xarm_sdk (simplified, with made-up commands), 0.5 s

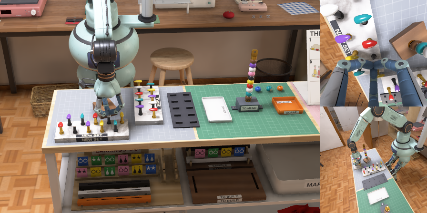R 562 30 64, -1 0 -100, -73 69 0, 1, tips 0 -9 133, 7 4 133, -7 4 133. Base. Camera 1926 93 965, -84 8 -54, 8 100 1
arm.set_servo_cartesian([562.0, 29.7, 64.0, 179.7, -0.5, -133.3])
arm.set_gripper_position(5)
arm.move_thumb(0.0, -9.1, 132.6)
arm.move_index(6.8, 3.6, 133.3)
arm.move_middle(-7.4, 4.3, 133.0)
base.move(0.0, 0.0, 0.0)

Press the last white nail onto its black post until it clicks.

arm.set_servo_cartesian([562.1, 29.7, 46.7, 179.8, -0.5, -132.4])
arm.set_gripper_position(1)
arm.move_thumb(0.0, -4.9, 131.2)
arm.move_index(1.2, 1.1, 130.7)
arm.move_middle(-2.1, 1.6, 130.7)
base.move(0.2, 0.0, 0.0)
